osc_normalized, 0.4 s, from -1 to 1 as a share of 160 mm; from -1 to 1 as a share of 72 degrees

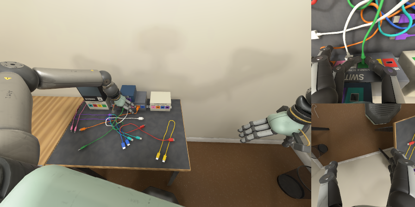R 422 -331 276, 0 0 -100, 0 100 0, 126, tips 0 -75 145, 23 74 147, 0 74 147, -23 74 147. L 589 382 52, 23 0 -97, -5 100 -1, 3, tips 0 12 143, 23 -79 145, 0 -9 144, -23 -85 142. Base. Camera 125 19 701, 65 17 -74, 25 -97 0

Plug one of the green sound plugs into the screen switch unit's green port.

[0.006, 0.006, -0.001, 0.000, 0.000, 0.000, -1.00, 0.000, 0.000, 0.000, 0.000, 0.000, 0.000, 0.000, 0.000, 0.000, 0.000, 0.000, 0.000, -0.060, -0.014, -0.005, 0.000, 0.000, 0.000, 1.00, 0.000, 0.000, 0.000, 0.000, 0.000, 0.000, 0.000, 0.000, 0.000, 0.000, 0.000, 0.000, 0.006, 0.002, -0.001]
